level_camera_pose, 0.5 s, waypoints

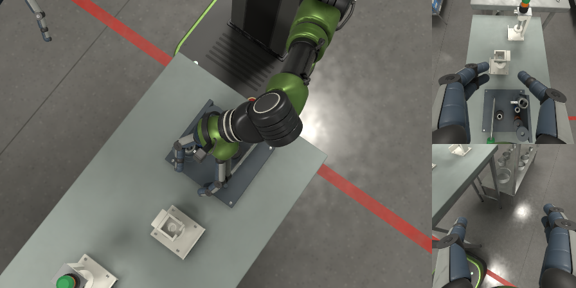R -477 1168 527, -12 61 -78, -99 -2 14, 126, tips 0 -75 146, 12 74 147, -12 74 147. L -45 1031 156, -42 74 -53, -77 3 64, 49, tips 0 33 146, 12 -33 147, -12 -33 147. Base. Camera 1309, 0 98 21, 100 0 0
R381792382488561422401498514126t500500500i500500500m500500500 L489758289458574447423503564049t500500500i500500500m500500500 B500500500

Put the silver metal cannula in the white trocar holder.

L487758300473585454407489534038t500497500i500504501m500504501
